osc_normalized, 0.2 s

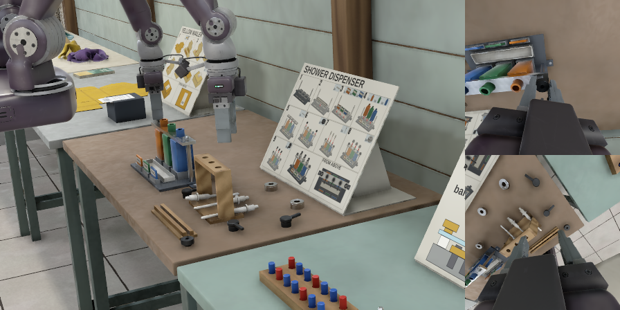R 394 -407 211, 0 0 -100, -52 -85 0, 62. L 414 165 140, 0 0 -100, 31 95 0, 26. Base. Camera -171 -1864 615, 35 89 -28, 92 -39 -7

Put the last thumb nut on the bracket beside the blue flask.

[-0.065, -0.018, -0.072, -0.001, 0.001, 0.070, 0.07, 0.000, 0.000, 0.000, 0.000, 0.000, 0.000, 0.99, 0.000, 0.000, 0.000]
